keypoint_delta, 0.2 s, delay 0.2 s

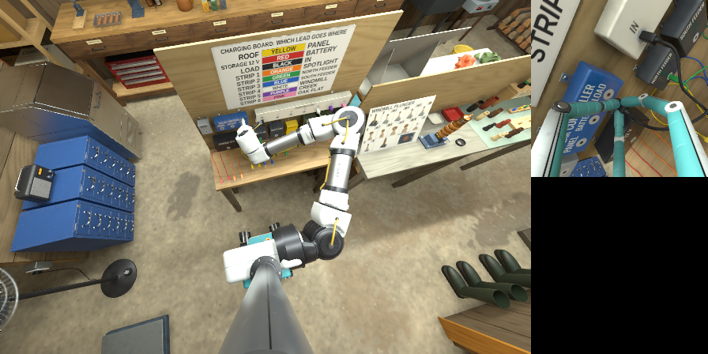R -117 799 607, -16 68 72, 16 73 -66, 6, tips 0 -6 197, 9 4 198, -11 5 198. Base. Camera 1048, 0 93 37, 100 0 0

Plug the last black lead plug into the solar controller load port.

R496502512500495505503507493t500501500i472497489m528495488 B500500500
